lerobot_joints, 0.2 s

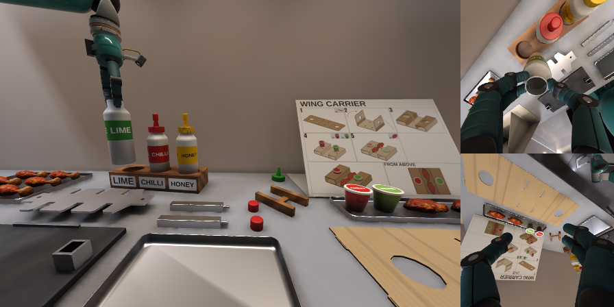R joints 93 85 -50 103 -65 82 68, 492 -232 251, 18 42 -89, -92 40 1, 82, tips 0 -50 145, 12 49 147, -12 49 147. L joints 129 120 -95 99 -75 106 -95, 337 544 245, 0 -1 -100, -20 -98 1, 27, tips 0 23 145, 12 -20 146, -12 -22 146. Torso joints 444. Base. Head 37 11. Camera 179 56 190, 79 59 -19, 60 -80 0
{"right_j1.pos": 93.2, "right_j2.pos": 85.3, "right_j3.pos": -50.2, "right_j4.pos": 103.3, "right_j5.pos": -64.9, "right_j6.pos": 81.6, "right_j7.pos": 68.5, "right_grip.pos": 65, "right_thumb_x.pos": 0.0, "right_thumb_y.pos": -49.6, "right_thumb_z.pos": 145.5, "right_index_x.pos": 11.5, "right_index_y.pos": 49.1, "right_index_z.pos": 147.0, "right_middle_x.pos": -11.5, "right_middle_y.pos": 49.1, "right_middle_z.pos": 147.0, "left_j1.pos": 129.2, "left_j2.pos": 119.6, "left_j3.pos": -95.1, "left_j4.pos": 98.7, "left_j5.pos": -74.6, "left_j6.pos": 106.1, "left_j7.pos": -95.2, "left_grip.pos": 21, "left_thumb_x.pos": 0.0, "left_thumb_y.pos": 22.5, "left_thumb_z.pos": 144.7, "left_index_x.pos": 11.5, "left_index_y.pos": -20.5, "left_index_z.pos": 146.2, "left_middle_x.pos": -11.5, "left_middle_y.pos": -21.8, "left_middle_z.pos": 146.1, "t1.pos": 444.4, "forward.pos": 0.0, "left.pos": 0.0, "turn_left.pos": 0.0, "pan.pos": 36.7, "tilt.pos": 11.0}

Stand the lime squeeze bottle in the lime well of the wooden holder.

{"right_j1.pos": 93.2, "right_j2.pos": 85.3, "right_j3.pos": -50.2, "right_j4.pos": 103.3, "right_j5.pos": -64.9, "right_j6.pos": 81.6, "right_j7.pos": 68.4, "right_grip.pos": 65, "right_thumb_x.pos": 0.0, "right_thumb_y.pos": -49.8, "right_thumb_z.pos": 145.5, "right_index_x.pos": 11.5, "right_index_y.pos": 49.4, "right_index_z.pos": 147.0, "right_middle_x.pos": -11.5, "right_middle_y.pos": 49.4, "right_middle_z.pos": 147.0, "left_j1.pos": 128.8, "left_j2.pos": 119.1, "left_j3.pos": -97.6, "left_j4.pos": 92.4, "left_j5.pos": -77.0, "left_j6.pos": 104.8, "left_j7.pos": -101.8, "left_grip.pos": 9, "left_thumb_x.pos": 0.0, "left_thumb_y.pos": 11.0, "left_thumb_z.pos": 140.5, "left_index_x.pos": 11.5, "left_index_y.pos": -11.3, "left_index_z.pos": 143.0, "left_middle_x.pos": -11.5, "left_middle_y.pos": -12.2, "left_middle_z.pos": 143.3, "t1.pos": 444.3, "forward.pos": 0.0, "left.pos": 0.1, "turn_left.pos": 0.0, "pan.pos": 36.7, "tilt.pos": 11.0}
